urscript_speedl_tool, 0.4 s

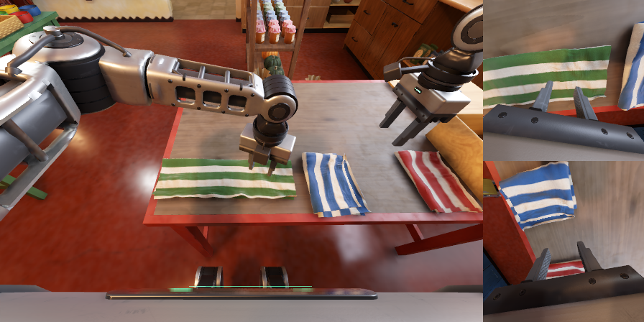R 360 304 304, 0 100 -4, -1 4 100, 52. L 52 392 259, -4 100 0, 93 3 -37, 41. Base. Head 0 54. Camera 1254, 0 81 58, 100 0 0

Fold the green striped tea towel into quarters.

speedl(in_tool([-0.021, 0.005, -0.005, 0.00, 0.01, 0.00]), a=5) # right
rq_move(141) # right
speedl(in_tool([0.049, 0.117, 0.011, 0.05, 0.00, -0.54]), a=5) # left
rq_move(161) # left
set_base([0.000, 0.000, 0.000])
set_head([0.00, 0.00])
